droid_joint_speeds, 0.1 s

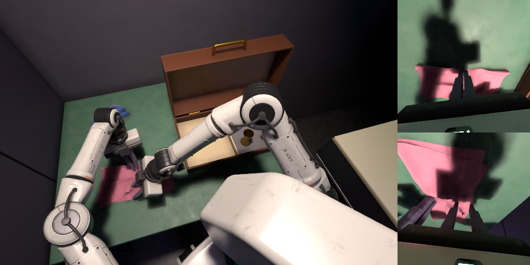R joints 137 -7 -134 103 -43 13 7, 435 143 839, 25 50 -83, -91 42 -2, 34. L joints 103 9 -106 54 -65 99 31, 526 99 836, -23 5 -97, -20 -98 0, 4. Torso joints 207. Base. Camera 127 82 1584, 42 -32 -85, -61 -79 -1

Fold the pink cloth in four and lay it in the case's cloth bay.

[-0.02, -0.04, -0.03, -0.01, -0.01, -0.06, 0.01, 0.74, 0.00, 0.00, 0.00, -0.01, 0.00, 0.00, -0.01, 0.95, 0.000, 0.000, 0.000, 0.00]
